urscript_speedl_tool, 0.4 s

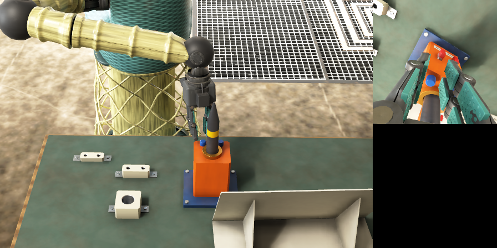R 45 1029 1258, 5 98 -19, 97 0 24, 26. Base. Camera 1201, 0 62 78, 100 0 0

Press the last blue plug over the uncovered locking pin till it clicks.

speedl(in_tool([0.107, 0.039, -0.142, 0.00, -0.01, 0.00]), a=5)
rq_move(109)
set_base([0.000, 0.000, 0.000])
